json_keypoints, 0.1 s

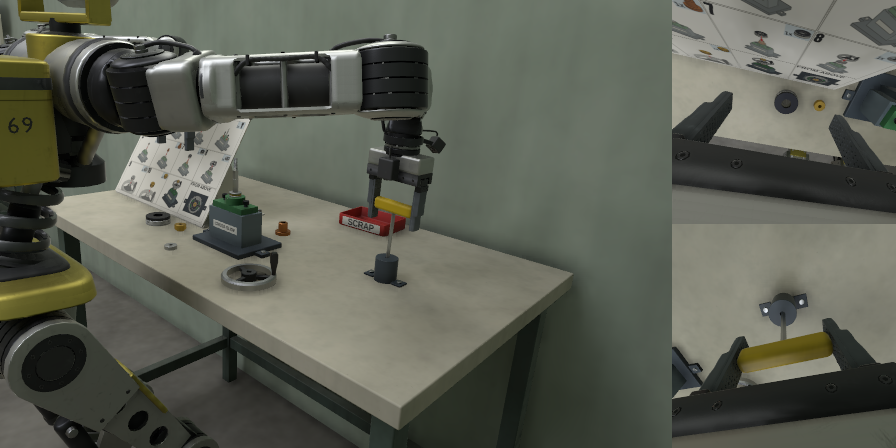R 462 -324 126, 0 3 -100, 0 -100 -3, 83. L 374 260 185, 0 0 -100, 0 -100 0, 110. Base. Camera -297 -838 388, 72 62 -30, 66 -74 6
{"right": {"points": [462.1, -327.6, 245.5, 462.5, -272.2, 127.1, 462.1, -375.5, 124.0]}, "left": {"points": [374.1, 260.6, 305.3, 374.4, 195.2, 185.6, 374.1, 325.1, 185.1]}, "base": [0.0, 0.0, 0.000]}

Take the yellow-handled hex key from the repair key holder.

{"right": {"points": [463.7, -329.0, 262.5, 463.4, -277.9, 144.3, 463.0, -371.4, 140.8]}, "left": {"points": [374.0, 260.6, 305.3, 374.4, 195.1, 185.6, 374.1, 325.1, 185.1]}}
